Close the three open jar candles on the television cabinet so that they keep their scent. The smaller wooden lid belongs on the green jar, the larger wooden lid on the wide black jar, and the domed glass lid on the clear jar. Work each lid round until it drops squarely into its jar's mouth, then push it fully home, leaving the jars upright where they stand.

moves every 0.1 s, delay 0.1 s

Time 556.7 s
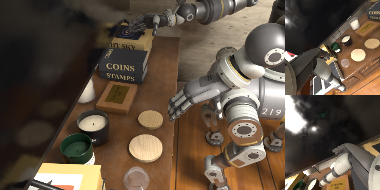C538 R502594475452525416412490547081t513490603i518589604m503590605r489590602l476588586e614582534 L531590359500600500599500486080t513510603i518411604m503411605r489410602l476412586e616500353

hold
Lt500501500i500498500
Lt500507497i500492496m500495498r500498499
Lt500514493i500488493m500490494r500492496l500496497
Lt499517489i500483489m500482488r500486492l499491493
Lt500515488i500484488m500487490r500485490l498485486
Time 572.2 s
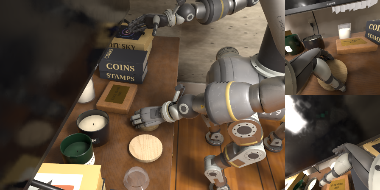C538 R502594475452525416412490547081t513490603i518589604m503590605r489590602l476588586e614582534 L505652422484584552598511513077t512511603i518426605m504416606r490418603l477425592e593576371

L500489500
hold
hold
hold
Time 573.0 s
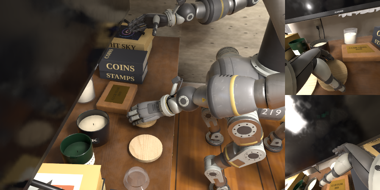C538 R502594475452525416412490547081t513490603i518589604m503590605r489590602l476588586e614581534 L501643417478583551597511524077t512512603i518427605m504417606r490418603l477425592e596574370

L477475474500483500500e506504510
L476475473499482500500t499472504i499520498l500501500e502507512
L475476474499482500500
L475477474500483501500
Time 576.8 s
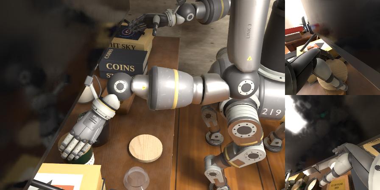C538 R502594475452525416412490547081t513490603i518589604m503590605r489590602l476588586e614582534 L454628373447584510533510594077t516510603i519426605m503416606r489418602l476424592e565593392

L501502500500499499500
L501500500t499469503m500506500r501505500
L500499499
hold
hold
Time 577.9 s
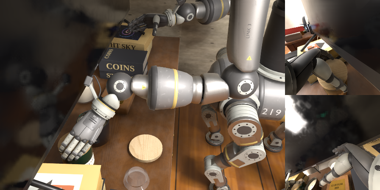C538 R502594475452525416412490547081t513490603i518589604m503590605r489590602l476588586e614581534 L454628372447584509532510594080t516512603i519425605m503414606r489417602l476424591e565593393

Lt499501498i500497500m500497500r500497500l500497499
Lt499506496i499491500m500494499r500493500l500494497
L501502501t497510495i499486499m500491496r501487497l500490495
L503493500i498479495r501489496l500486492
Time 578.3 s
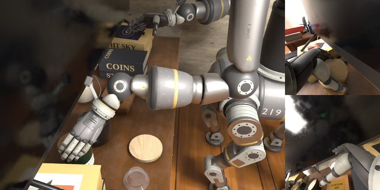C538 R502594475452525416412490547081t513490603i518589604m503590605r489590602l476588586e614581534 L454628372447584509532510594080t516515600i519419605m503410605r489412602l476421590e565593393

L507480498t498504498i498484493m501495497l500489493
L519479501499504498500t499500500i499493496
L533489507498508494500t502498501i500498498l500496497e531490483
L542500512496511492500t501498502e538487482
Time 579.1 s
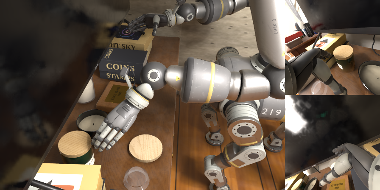C538 R502594475452525416412490547081t513490603i518589604m503590605r489590602l476588586e614581534 L481626380465593512555510583080t514518599i517406602m504404602r490403598l478411585e586586384

L534526518495514489500l499497498
L532528517495514489500l499497498
L531528516495514490500l499497498
L527525514496512491500l500497497
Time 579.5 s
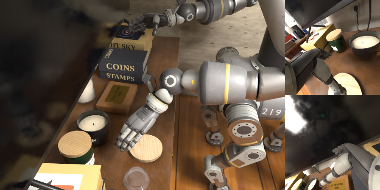C538 R502594475452525416412490547081t513490603i518589604m503590605r489590602l476588586e614582534 L496638387483598509573506568080t513517599i517406602m504404602r490403598l477409583e596580380

L520520511497509493500l500498498
L512512507498506496500
L504504503l499497498
hold
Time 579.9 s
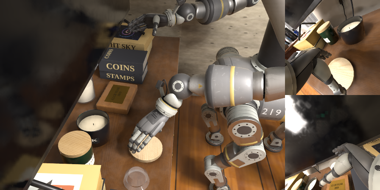C538 R502594475452525416412490547081t513490603i518589604m503590605r489590602l476588586e614582534 L504645392492599507581502559080t513517599i517406602m504404602r490403598l477408583e599577379

hold
Ll500500499
Lt500500501i501499499m500501501r500501501l500501501
L499505499t500503499i501493496m500497498r500498499l500498498
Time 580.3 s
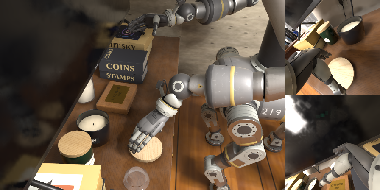C538 R502594475452525416412490547081t513490603i518589604m503590605r489590602l476588586e614582534 L504645392492599507581502559080t513517599i517406602m504404602r490403598l476405581e599577378

L499512499t500506497i500492494m500494496r500494496l500494495
L499515499t501508495i500488492m500491494r500492494
L499514500t500507495i500489492m500493495r500493495
L500513500i500492493l499496496e497502502
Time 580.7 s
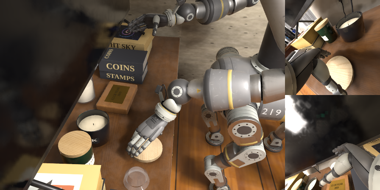C538 R502594475452525416412490547081t513490603i518589604m503590605r489590602l476588586e614582534 L504650391492599507581502559080t513523596i517399599m504397597r489397594l476401577e598579380

L501511500e497502501
L500507500e498502502
L500503501i500501500e499501501
hold
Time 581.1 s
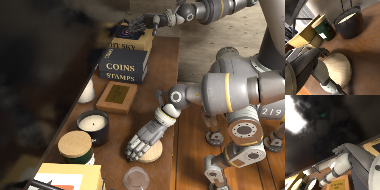C538 R502594475452525416412490547081t513490603i518589604m503590605r489590602l476588586e614581534 L504654391492599507581502559080t513526594i517393593m504395595r489394592l475398574e597580381

Li500502501
Li500502501m500501500r500501501l500501501
Lt500496503i500505504m500504503r500505503l501504504
Lt500492506i500508506m500508506r500508506l501507507
Lt500489507i500511507m500510507r500511507l501509508
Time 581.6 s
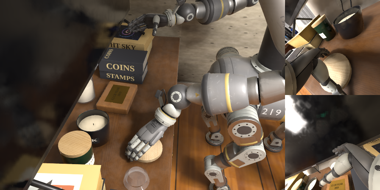C538 R502594475452525416412490547081t513490603i518589604m503590605r489590602l476588586e614581534 L504654391492599507581502559080t513526594i517396595m504396596r489395593l476399575e596580381

Lt500491505i500512507m500511507r500511507l500510508
Lt500495503i500510505m500512505r500512505l500510507
L500501500t500502498i500503501m500500499r500504502l500504503
Lt500498500i500503501m500499498r500501500
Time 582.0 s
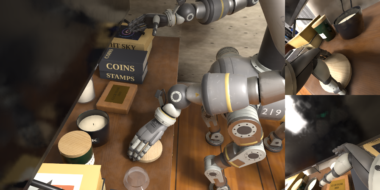C538 R502594475452525416412490547081t513490603i518589604m503590605r489590602l476588586e614581534 L504654391492599507581503559080t513519599i517405602m503405603r489407601l476411585e596580381

Lt499491502i500504500m500499498
Li500504501m500502500
Lt499490504i500508503m500505502l500501500
Lt499492503m500506503l500502501
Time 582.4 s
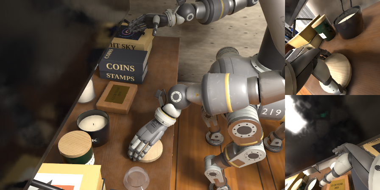C538 R502594475452525416412490547081t513490603i518589604m503590605r489590602l476588586e614581534 L504654391492599507581502559080t513518599i518405601m503404601r489407601l476412586e596580381

hold
hold
L500503500t499485504i499512504m500507501r501503501
L500506500t499483504i499513504m500508501
L500507500
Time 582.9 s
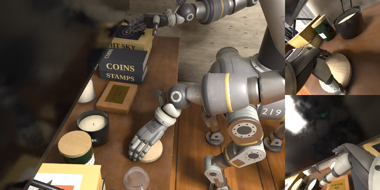C538 R502594475452525416412490547081t513490603i518589604m503590605r489590602l476588586e614581534 L504654391492599507581503559080t513517600i518405601m503404603r489407600l476414587e596580381

L500506499500500500500m501508502
Lt498484504
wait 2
L500498500
L499487500
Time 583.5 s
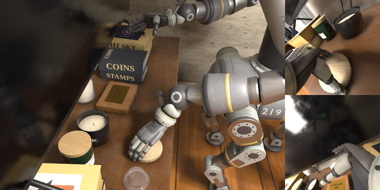C538 R502594476452525416412490547081t513490603i518589604m503590605r489590602l476588586e614581534 L504654391491599507581503559080t513517600i518405601m503404602r490407600l476414587e597580381

L492474505500502500500
L485465512500504500500
L478463516500506500500e484501487
L474463517500507500500e477504487
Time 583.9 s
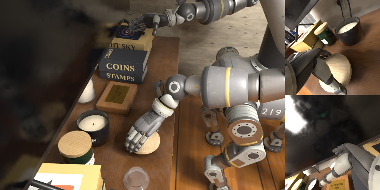C538 R502594475452525416412490547081t513490603i518589604m503590605r489590602l476588586e614581534 L501644394492599507582502557080t513516600i518405601m503404602r490407600l476414587e596579378

L469467517500507500500e470508491
L463473517500507500500t497484504m501509502r501504501e463511494
L458484513500507500500e457512497
L455498509500507500500e456511501
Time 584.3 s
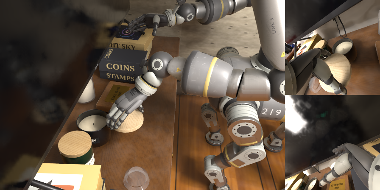C538 R502594475452525416412490547081t513490603i518589604m503590605r489590602l476588586e614581534 L487630401493599508588503547080t513516600i518405601m503404602r490407600l476414587e583582374

L457505506500505500500e460508503
L464507504501504500500
L471507502501503500500
L477506502500503500500
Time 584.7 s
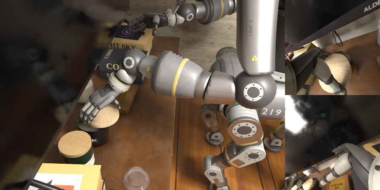C538 R502594475452525416412490547081t513490603i518589604m503590605r489590602l476588586e614581534 L469631404494599509592502540080t512517600i518406602m504404602r490407600l476414587e565586375

L486503502
L495501500
L500500500
hold
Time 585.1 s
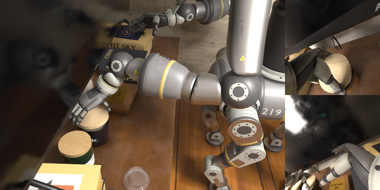C538 R502594475452525416412490547081t513490603i518589604m503590605r489590602l476588586e614581534 L462632405494599509593502537080t512517600i518406602m504404602r490407600l476414587e559587376

hold
L501502500501500501500
L501504500502500501500
L502505500502501500500
L501505500502504500500t499484504i498512504r500504501
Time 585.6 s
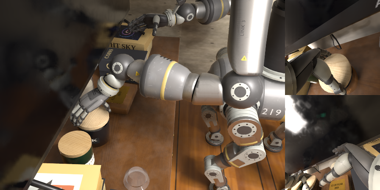C538 R502594475452525416412490547081t513490603i518589604m503590605r489590602l476588586e614581534 L462633405493599511593502537080t512517600i518406602m504404602r490407600l476414587e560587376

L501506500501506500500
L500506500500508500500
L500506500500507500500
L501508500500504500500
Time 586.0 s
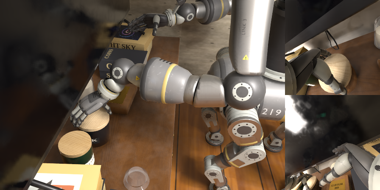C538 R502594476452525416412490547081t513490603i518589604m503590605r489590602l476588586e614581534 L462635405494599513596502528080t513517600i517405601m503404602r489407600l476414587e560585373

L501510500
L501512500500501499500
L501514500t496484504i499512504m502508502r501502501
L501515500t499483504i500514504m500508501r500502501
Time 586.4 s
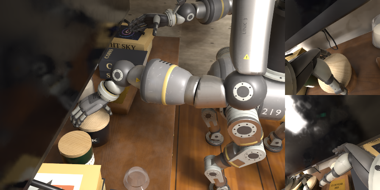C538 R502594476452525416412490547081t513490603i518589604m503590605r489590602l476588586e614581534 L462636405494599513597503526080t515518600i517405601m503405602r489407600l476414587e559584372

R499501500 L499501500500500500500
L500500500500500499500
hold
hold
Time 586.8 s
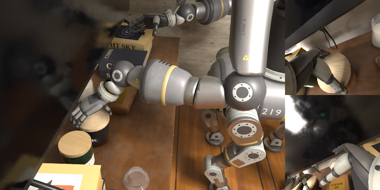C538 R502594476452525416412490547081t513490603i518589604m503590605r489590602l476588586e614581534 L463636405494599513597502526080t516517600i517405601m503404602r489406600l476414587e560585372

hold
hold
L500501499
L500500499
L500498500
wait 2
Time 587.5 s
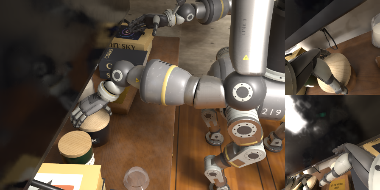C538 R502594476452525416412490547081t513490603i518589604m503590605r489590602l476588586e614581534 L463636405494599513597502526080t516516600i517405601m503404602r489406600l476414587e560584372

L500501500t499487504i500511504m501507502r501503501
L500502500t499496502i500504502m500502501r500501500
Lt500500499i500499500m500499500r500499500
Lt500500499m500499499r500499499l500499499
Li500500499m500499499r500499499l500498499
Lt500501500i500500499m500499499r500499499
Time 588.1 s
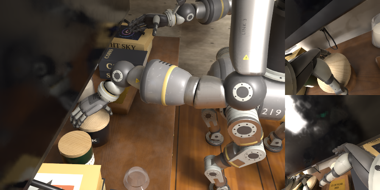C538 R502594476452525416412490547081t513490603i518589604m503590605r489590602l476588586e614581534 L463636405494599513597502526080t516518599i518402600m503402602r489405600l476414586e560585372

Lt498503499i500498498m500497498r500496498l500496498
Lt502507496i500493495m500494496r500491495l501494496
Lt497509493i500492494m500493494r500491494l500490492
Lt497506495i500495496r500493494e504505509
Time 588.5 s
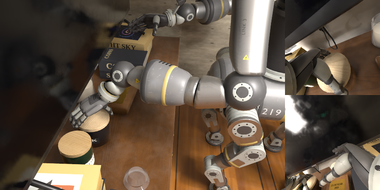C538 R502594476452525416412490547081t513490603i518589604m503590605r489590602l476588586e614581534 L463637405494599513597502526080t515521598i518400598m503400600r489402598l476409584e560585372

Lt497502497e510512524
Lt499499500l499496496e512515534
Lm501500500l499497496e511515537
Le509513539
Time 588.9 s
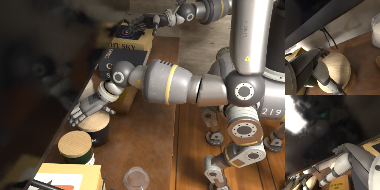C538 R502594476452525416412490547081t513490603i518589604m503590605r489590602l476588586e614581534 L462636405494599513597502526080t513527593i518395594m503394595r489395592l476401577e563589381

Le507511540
L500499500499500500500e504509541
L500500500e502507542
Le499505542
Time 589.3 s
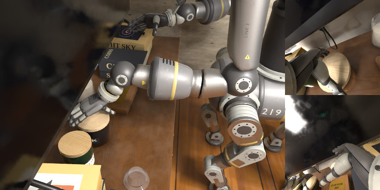C538 R502594476452525416412490547081t513490603i518589604m503590605r489590602l476588586e614581534 L463636405494599513597502526080t513526593i518395594m504395595r489395592l476401577e566594399

L501500499e498503538
L503492492e501501509
L506484484500499501500e507498476
L513482485503496505500e520496472
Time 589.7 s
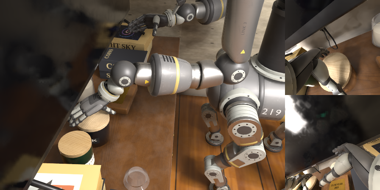C538 R502594476452525416412490547081t513490603i518589604m503590605r489590602l476588586e614581534 L463635404494599512597502526080t513526593i518395594m504395595r489395592l476401576e566595411

R500500500 L520484494506493509500e533494484
L523486500507492512500e539492494
L523488501507491513500e541490500
L523492499508490513500e539488502
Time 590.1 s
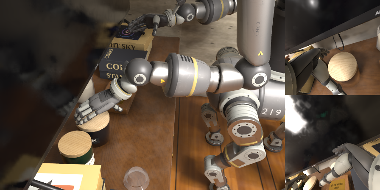C538 R502594476452525416412490547081t513490603i518589604m503590605r489590602l476588586e614581534 L470628400481596518593512535080t513526593i518395594m504395595r489395592l476400576e579593403

L523495496508490513500e537487502
L521499490508491513500e533486501
L519502486508491513500e528487504
L518506482508490513500e523489506
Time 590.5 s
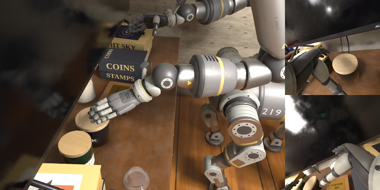C538 R502594475452525416412490547081t513490603i518589604m503590605r489590602l476588586e614581534 L480625398459588525583524550080t513526593i518395594m504395595r489395592l476400576e595587404

L518509478507490513500
L517511475507490513500
L516511474508490513500
L516512475508491513500
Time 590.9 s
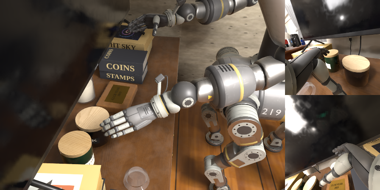C538 R502594475452525416412490547081t513490603i518589604m503590605r489590602l476588586e614581534 L487628389439575527569533565080t513526593i518395594m504395595r489395592l475400576e604583406

L516512474507491513500
L515512475507490513500
L515511475507490513500
L515511475507491513500e497501491
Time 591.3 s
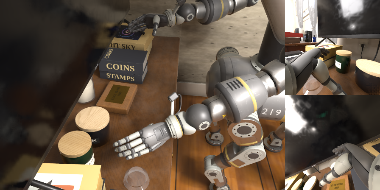C538 R502594475452525416412490547081t513490603i518589604m503590605r489590602l476588586e614581534 L493633377422557525551536578080t513526593i518395594m504395595r489395592l475399575e606581404

L514511475507491513500e495501485
L511510480506492510500e494502488
L509507485505494507500e494502494
L505504492503497504500
